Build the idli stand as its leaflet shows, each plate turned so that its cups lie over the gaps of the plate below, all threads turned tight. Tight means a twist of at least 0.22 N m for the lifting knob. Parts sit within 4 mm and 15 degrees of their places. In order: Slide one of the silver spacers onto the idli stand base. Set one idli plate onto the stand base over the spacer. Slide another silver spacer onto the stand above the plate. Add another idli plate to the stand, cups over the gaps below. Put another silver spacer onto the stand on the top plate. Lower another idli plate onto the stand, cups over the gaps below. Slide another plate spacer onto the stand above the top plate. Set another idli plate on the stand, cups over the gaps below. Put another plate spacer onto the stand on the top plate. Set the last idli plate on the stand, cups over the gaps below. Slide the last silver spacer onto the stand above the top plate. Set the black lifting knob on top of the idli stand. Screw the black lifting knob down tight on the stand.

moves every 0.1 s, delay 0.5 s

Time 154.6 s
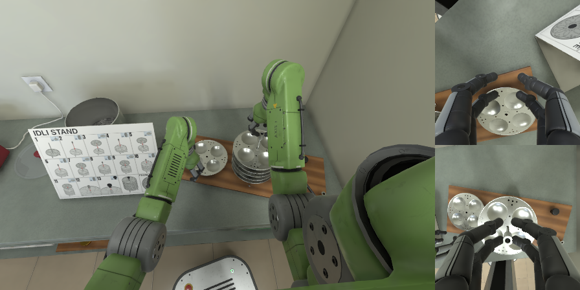C556 R540639359501598521600500497012t518486646i518514646m482514646r482486647e544614278 L474682339498600497414500551033t518525647i518475647m482476646r482524647e460622265

R499515499
R499507498
hold
hold
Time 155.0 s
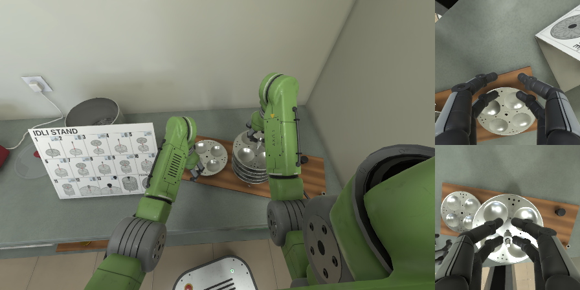C556 R540650359501598520600500497012t518486646i518514646m482514646r482486647e544621276 L474682339498600497414500551033t518525647i518475647m482476646r482524647e460622265

hold
Rt500497500i500503500m500494497r500505497 L502500498500498500500t500497500i500503500m500502500r500498500
R500498499t500492500i500508500m500500498r500500498 L504499497500496500500t500495499i500509498m500507499r500492498
R500496499m500502498r500498498 L503499497t500498500i500502500m500502500r500498500
